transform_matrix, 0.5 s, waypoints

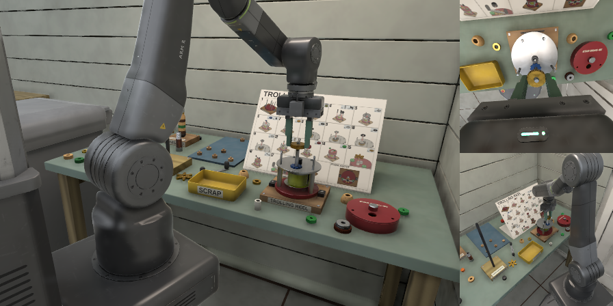R 504 -84 172, 1 -4 -100, 28 -96 4, 37. Base. Camera -208 -483 417, 70 63 -33, 67 -74 2
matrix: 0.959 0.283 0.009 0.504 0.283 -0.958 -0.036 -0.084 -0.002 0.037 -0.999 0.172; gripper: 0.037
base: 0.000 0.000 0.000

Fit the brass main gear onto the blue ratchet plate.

matrix: 0.959 0.283 0.009 0.503 0.283 -0.958 -0.042 -0.085 -0.004 0.043 -0.999 0.149; gripper: 0.027
